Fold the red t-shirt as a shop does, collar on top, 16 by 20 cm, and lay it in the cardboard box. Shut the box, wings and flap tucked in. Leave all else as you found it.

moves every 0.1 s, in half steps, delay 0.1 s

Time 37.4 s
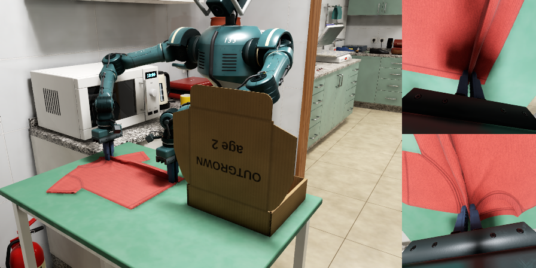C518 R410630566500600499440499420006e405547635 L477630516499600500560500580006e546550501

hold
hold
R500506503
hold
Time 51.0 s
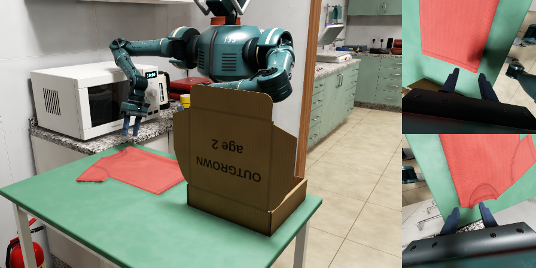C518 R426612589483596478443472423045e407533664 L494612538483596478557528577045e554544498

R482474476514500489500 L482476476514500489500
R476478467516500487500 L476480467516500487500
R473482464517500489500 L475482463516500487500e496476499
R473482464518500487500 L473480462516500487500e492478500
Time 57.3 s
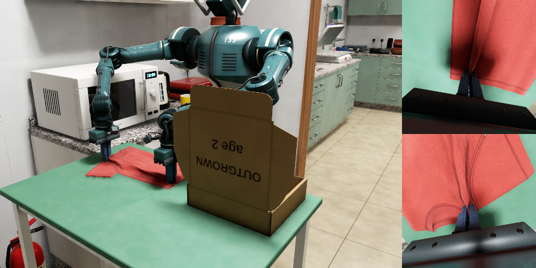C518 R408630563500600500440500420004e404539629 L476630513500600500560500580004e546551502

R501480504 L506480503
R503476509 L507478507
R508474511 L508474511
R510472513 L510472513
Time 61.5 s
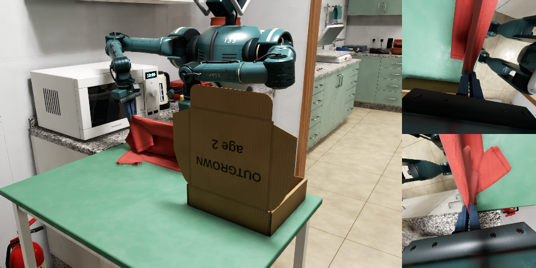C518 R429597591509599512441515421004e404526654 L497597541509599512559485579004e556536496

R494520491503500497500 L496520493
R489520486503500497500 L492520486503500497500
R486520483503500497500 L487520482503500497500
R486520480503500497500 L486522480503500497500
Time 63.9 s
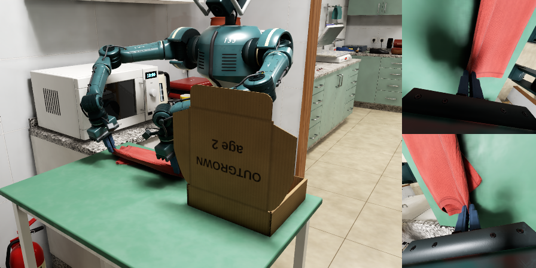C518 R412623569519594527443533425004e406538620 L480623519517596522557472577004e543550503

R489512486 L487512484
R487512484501500499500 L489512486
R490512484501500499500 L492512486
R490510487503500497500 L492510486
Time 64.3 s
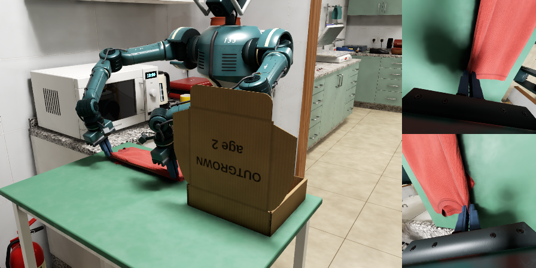C518 R410626565521593529444536425004e408541615 L478626516517596522557472577004e540552504

R492508489 L492508489
R492506489 L493508490
R496504493 L496504493
hold
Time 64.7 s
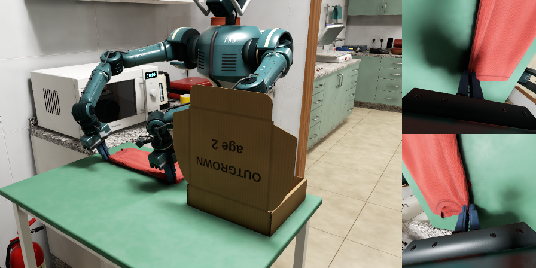C518 R408628563522593529444537426004e409543612 L476628513517596522557472577004e538553506

hold
R499500501503500500500 L500500500
hold
R500500500
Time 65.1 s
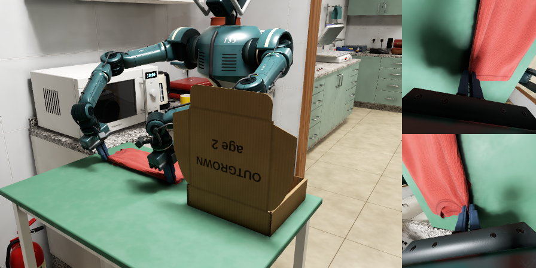C518 R408628563522593531444538426004e410543611 L476628513516596522557472577004e538553505

hold
R499500499500500500512 L500500500500500500512
R497498497 L497500497
R499498496 L496498496499500501500
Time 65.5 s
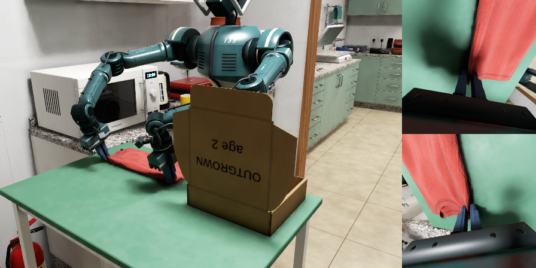C518 R408628563522593531444538426016e410543611 L476628513516596522557473577016e538553506

R497498494 L496496496
R497496494499500501510 L497496494497500503510
R494496494 L496498496494500503500
R494496494 L494496494494500503500
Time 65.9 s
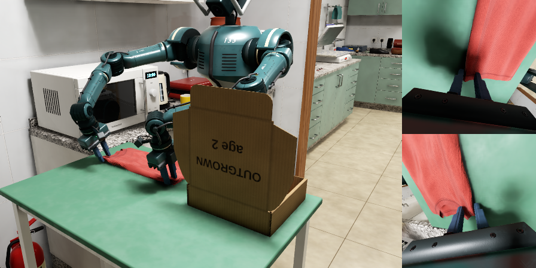C518 R407627561522593530444537426026e410543610 L475627512515597519558476578026e538552505

R494496494497500500500 L494496494496500504500
R496494493496500501504 L496494493494500506504
R496488493494500506500 L496488493491500506500
R496486493493500507500 L494484491491500506500
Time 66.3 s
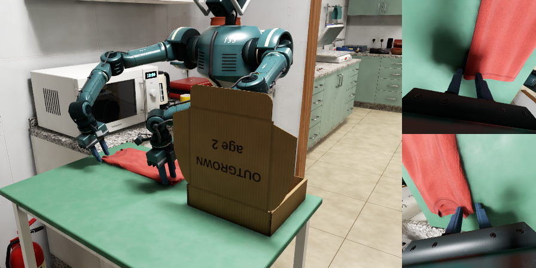C518 R406625560520594527444534425030e410542611 L474626510511598515559481579030e540551504

R494484494491500506500 L494484491491500506500
R493484493491500506500 L496486493491500506500
R493486493491500506500e493480513 L494486494493500507500e507482493
R504484496491506508522 L492482500493504507522
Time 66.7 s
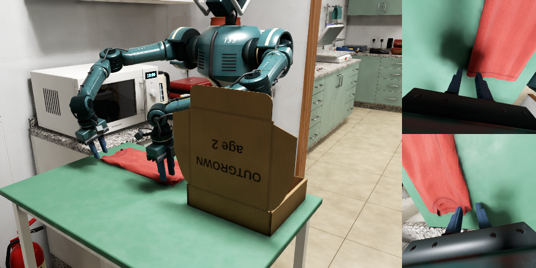C518 R404622558516596521442526423030e408539614 L473622509507599509559489580030e541548503

R524478502490518510500 L487478513494514506500
R538476507489526511500 L483476523496522504500
R542474509490530513500 L480472528496524504500
R542474509490530513500 L480472528496524504500
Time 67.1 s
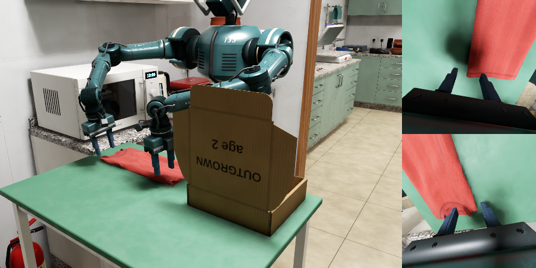C518 R411617559510599511428515432052e405533622 L469617513504600504570495571052e540544503

R542474509489530511500 L480474528496524504500
R542472509489530511500 L480474528497524503500
R541472510491530511500 L480474528497522503500
R532478507493526510500 L486478523497518503500
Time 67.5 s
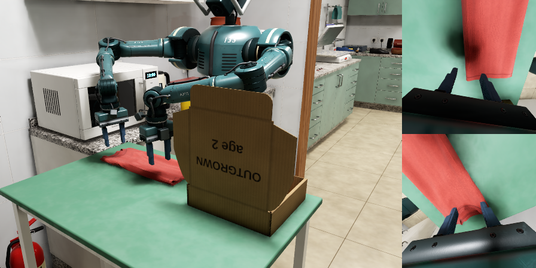C518 R421611561502600502414503450052e404529628 L465611519501600501582498558052e536541504

R517490503 L493488513
hold
hold
hold
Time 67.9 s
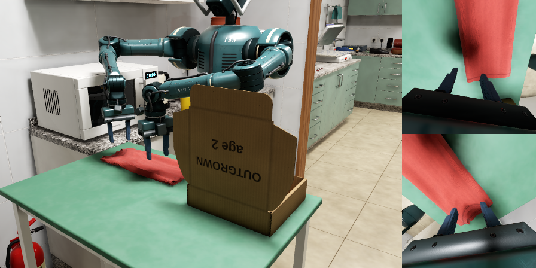C518 R423610561500600500411500455052e404529629 L464610520501600500584499554052e535541504

R501500499 L501500499 B500500499
R504500496500498500500e501492493 L507500499 B501501496
R509500494500496500500 L514500497500496500500 B503501492
R513500490500496500500 L520500494500494500500 B504501488
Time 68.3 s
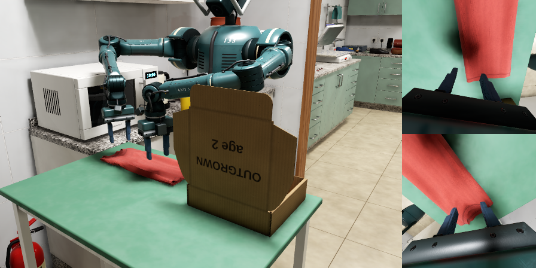C518 R423610562500600500411500455052e404528628 L464610520501600500584499555052e535541503

R515500487500494500500 L523500494500494500500 B505502484
R517500486500492500500 L525502497500494500500e527492487 B506503482
R518500484500492500500 L530502495500492500500 B507503481
R518500484500492500500 L529500494500492500500 B507502480
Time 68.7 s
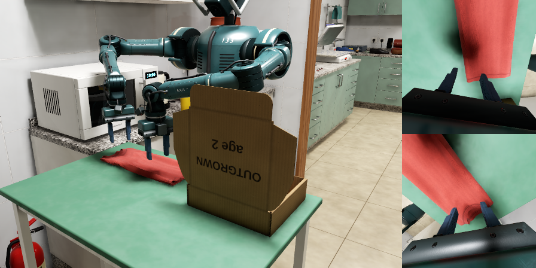C518 R423610561500600500411500455052e405528628 L464610520500600500584500555052e534540497

R518500486500492500500 L530500497500494500500 B507502480
R516500487500494500500 L527500497500494500500 B506502482
R515500489500494500500 L522500495500494500500 B505502485
R510500490 L517500498500496500500 B504502488
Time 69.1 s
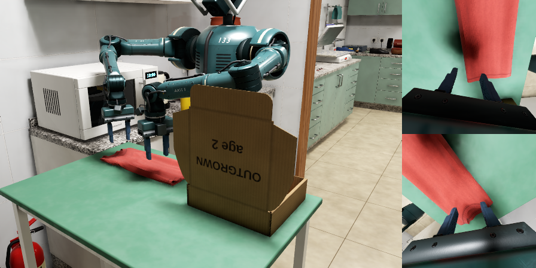C518 R423610562500600500411500455052e405528629 L464610520500600500584500554052e531540492

R508500493500498500500 L511500499500496500500 B502501492
hold
hold
hold
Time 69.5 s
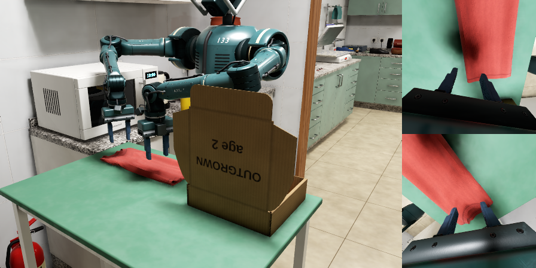C518 R423610562500600500411500455052e405528629 L464610521500600500584500554052e531540491

hold
R516502502497512500500 L491502505501514498500
R531504506496526502500 L481502511503526500500
R537504508494530501500 L477504513503530500500
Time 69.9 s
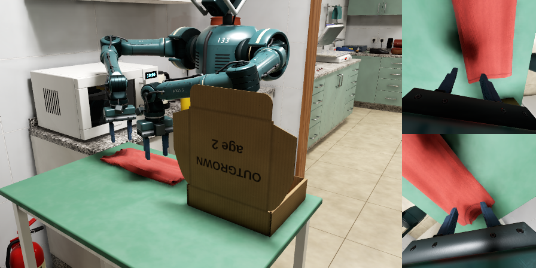C518 R426610563499600499407499464052e405528630 L462610522501600501589499546052e529540492

R538504507494530501500 L477504510503532500500
R538504507494530501500 L477504510503532500500
R538504507494530501500 L479502511503530500500
R537504508493530502500 L479502511504530498500
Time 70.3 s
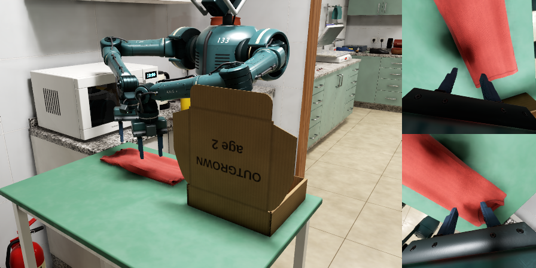C518 R434611564498600495401497486052e405530630 L457611524501600503597498524052e524541495

R537504508493530502500 L477504510504532498500
R537504508494530501500e501502488 L479504511503532500500
R536504505494532501500 L479504511503530500500
R536502505494532501500 L480504510503530500500
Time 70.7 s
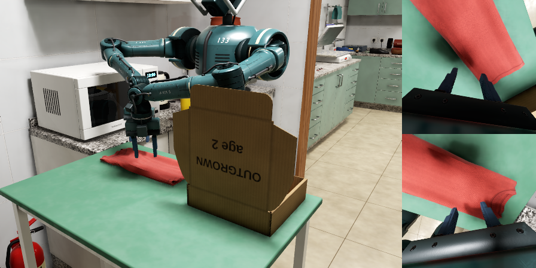C518 R442612566494599491401495510052e405531628 L452612526503600505600497500052e519542498

R535506507494530501500 L479504511503532500500
R531512499496528499500 L479512517504532501500
R529520489496526499500 L483520522504532501500
R527522485496526499500 L484522523504532501500e480510520
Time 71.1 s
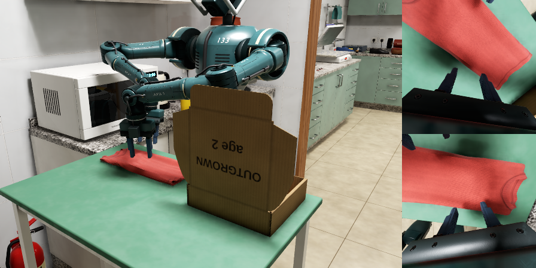C518 R450614565492599489405496531052e406535623 L448614530505600507597497475052e515544502

R525522487496528499500 L483522525504532501500e474508523
R525522487494528498500 L483524525504532501500
R525524487494526498500 L483524525504532501500
R527524485496526499500 L484522523504532501500
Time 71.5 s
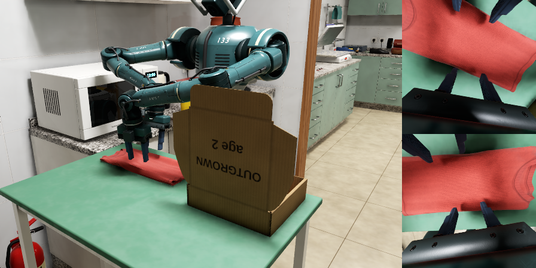C518 R455619562491599487413499550052e409541618 L444619535506599509588499452052e510547508

R524520486496524499500 L486520522504530501500
R515512491496514499500 L492512514503518500500
L496504505
hold
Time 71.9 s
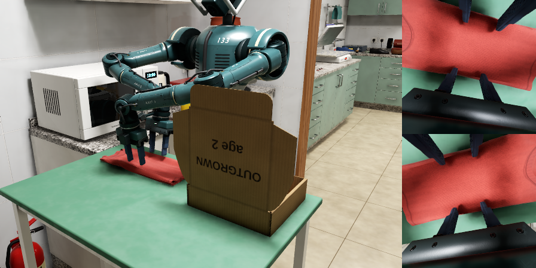C518 R458622560490598486420500560052e410545614 L442622538508599510580500440052e507549511

R500500500500500500500
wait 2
R500506500501500498500e501496496 L500506500
R500514500 L500514500499500502500
R500518500503500500500 L500518500
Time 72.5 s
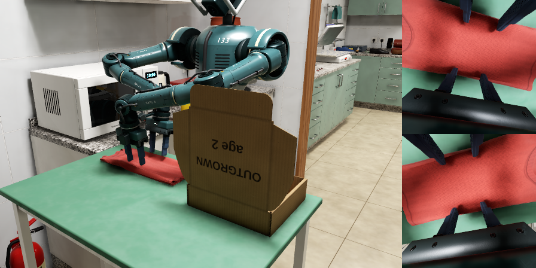C518 R459624560490599486420500560052e411545614 L442624538507599510580500440052e507550511

R499518502504500498500 L500518500499500502500
R499518502 L500518500
R500518500501500498500 L500516500
R500514500 L500512500
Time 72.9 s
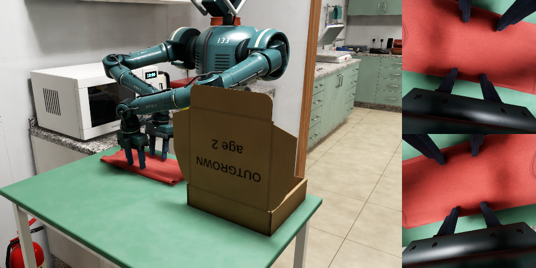C518 R458627561491599488420500560052e411547614 L442627538507599509580500440052e507552512

R500508500 L500510500
R500506500 L499510502
R500508500 L499508502
R500508500 L500508500
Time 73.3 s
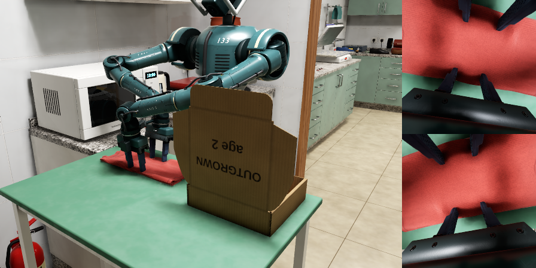C518 R458629560492599488420500560052e411548614 L442629539507599509580500440052e507553513

R500508500 L500508500
R500508500
hold
R500508500
hold
R500508500501500498496 L500506500500500500496
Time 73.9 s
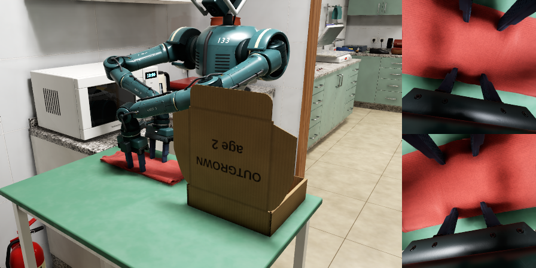C518 R458629560492599488420500560052e411548614 L442629539506599509580500440052e507553513

hold
hold
R499508502502500501500
R499508502502500501496 L501506498500500500496
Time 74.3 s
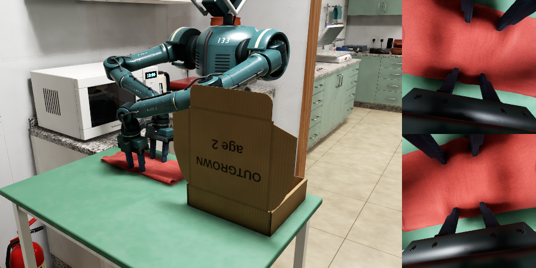C518 R459629560492599489420500560048e412548613 L442629539506599509580500440048e507553513

hold
R499508502500500500497 L500506500500500500497
L500506500500500500490
hold
